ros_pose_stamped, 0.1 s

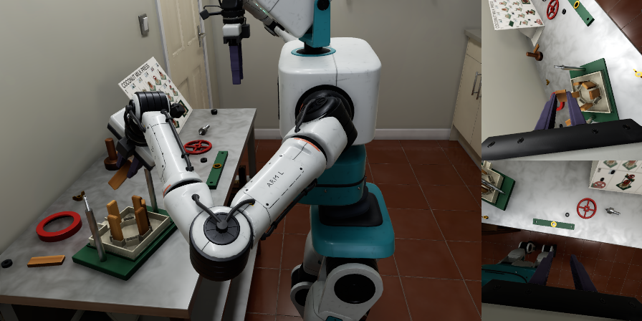R 295 -265 303, 0 0 -100, 0 -100 0, 43. L 503 163 217, 52 -45 -73, -70 27 -66, 25. Base. Camera 91 927 641, 16 -87 -46, -99 -14 -7
right_pose: {position: {x: 0.2949, y: -0.2648, z: 0.3027}, orientation: {x: 1.000, y: 0.000, z: 0.000, w: 0.001}}
right_gripper: {position: 0.0430}
left_pose: {position: {x: 0.5026, y: 0.1631, z: 0.2166}, orientation: {x: -0.492, y: 0.788, z: -0.353, w: 0.109}}
left_gripper: {position: 0.0247}
base: {forward: 0.0000, left: 0.0000, turn_left: 0.000}

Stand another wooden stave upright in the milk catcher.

right_pose: {position: {x: 0.2950, y: -0.2648, z: 0.3026}, orientation: {x: 1.000, y: 0.000, z: 0.000, w: 0.002}}
left_pose: {position: {x: 0.4969, y: 0.1903, z: 0.2088}, orientation: {x: -0.599, y: 0.720, z: -0.350, w: 0.023}}
left_gripper: {position: 0.0150}
